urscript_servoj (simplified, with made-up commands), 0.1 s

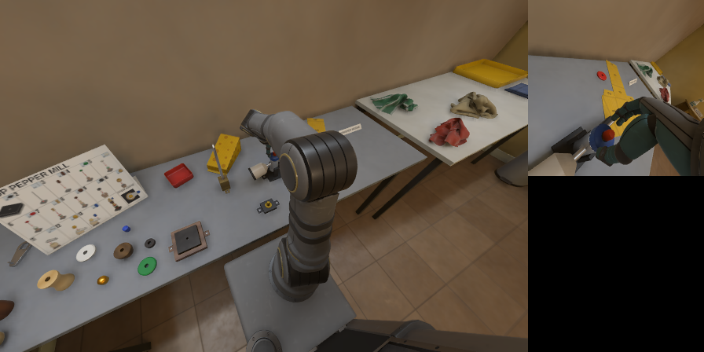R joints 19 8 13 111 -45 56 94, 452 -141 141, 0 1 -100, 24 -97 -1, 46, tips 13 11 104, 20 69 105, 6 70 105. Torso joints 354. Base. Head -26 52. Camera 7 125 638, 56 -27 -79, -44 -90 0
servoj([0.3347, 0.1351, 0.2280, 1.9403, -0.7817, 0.9812, 1.6406])
rq_move(108)
set_thumb([0.013, 0.011, 0.104])
set_index([0.020, 0.069, 0.105])
set_middle([0.006, 0.070, 0.105])
set_torso([0.354])
set_base([0.000, 0.000, 0.0000])
set_head([-0.4548, 0.9035])

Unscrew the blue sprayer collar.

servoj([0.3159, 0.1853, 0.2235, 1.9428, -0.8155, 0.9964, 1.7465])
rq_move(98)
set_thumb([0.013, 0.008, 0.104])
set_index([0.020, 0.070, 0.105])
set_middle([0.006, 0.071, 0.105])
set_head([-0.4524, 0.9039])
